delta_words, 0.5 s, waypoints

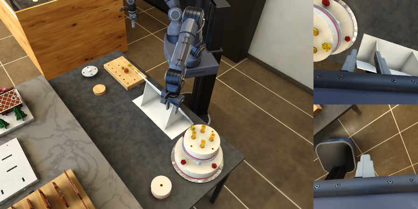R -187 1031 1780, 0 100 0, -22 0 98, 0. L 82 939 797, 0 100 0, -79 0 61, 39. Base. Camera 1235, 0 75 66, 100 0 0

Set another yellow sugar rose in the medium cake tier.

R right 0 tipaway 0 open 1 L left 155 down 20 away 126 tipaway 0 B500500500
